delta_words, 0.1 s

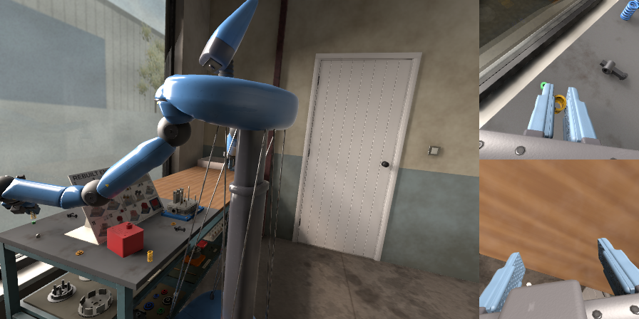R -62 369 1817, -1 100 6, -31 -6 95, 94. L -854 448 917, -20 70 69, 96 1 27, 16. Base. Camera 527, 1 17 99, 100 -8 0

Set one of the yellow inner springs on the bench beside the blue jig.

R right 0 L right 29 up 43 away 14 tipaway 2 cw 2 tipleft 1 close 16 B500500500
